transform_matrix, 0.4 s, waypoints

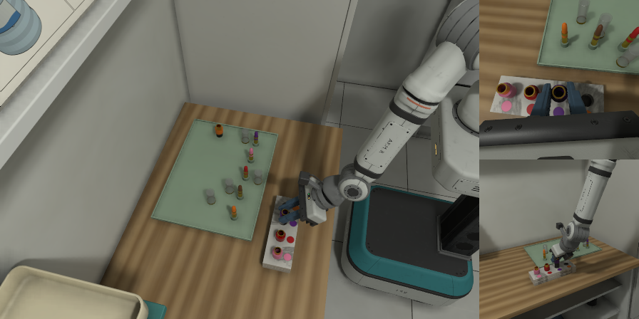R 540 395 836, 65 16 -74, 23 -97 0, 24. Camera 513 875 1713, 18 -57 -80, -96 -28 -1
matrix: 0.723 0.232 0.650 0.540 0.171 -0.973 0.156 0.395 0.669 -0.001 -0.744 0.836; gripper: 0.024

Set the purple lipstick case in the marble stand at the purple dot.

matrix: 0.723 0.232 0.651 0.541 0.172 -0.973 0.156 0.395 0.669 -0.001 -0.743 0.816; gripper: 0.000
